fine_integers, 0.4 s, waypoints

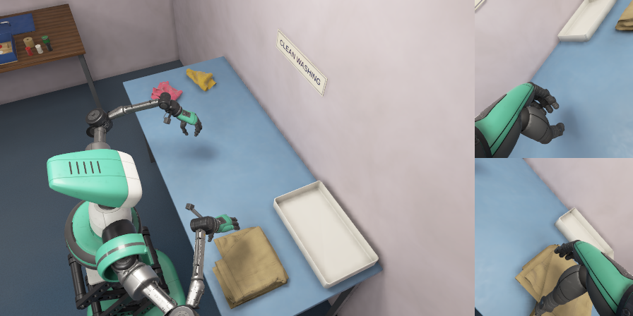R 434 -168 966, -2 0 -100, 96 27 -2, 96, tips 15 -12 123, 21 106 124, 4 107 125, -13 107 121, -28 104 102. L 498 354 1023, 0 0 -100, -91 41 0, 28, tips 15 -25 124, 21 -68 126, 4 -68 125, -13 -69 122, -27 -71 110. Base. Camera 169 -833 2320, 28 57 -77, 91 -42 2
43439,-16826,96603,-18884,-24915,268,9600,1518,-1195,12311,2104,10623,12390,377,10672,12525,-1298,10742,12112,-2773,10449,10211,49838,35405,102298,17013,-26397,6,2809,1516,-2518,12438,2133,-6828,12550,422,-6825,12520,-1274,-6910,12201,-2735,-7117,10950,0,0,0

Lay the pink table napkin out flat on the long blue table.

43412,-16850,96581,-18889,-24918,275,9600,1510,-1207,12320,2097,10617,12392,395,10694,12542,-1301,10722,12118,-2772,10451,10222,49810,35429,102344,17180,-26267,23,2877,1482,-2462,12488,2130,-6822,12549,427,-6876,12518,-1271,-6916,12198,-2741,-7132,10951,83,10838,-3
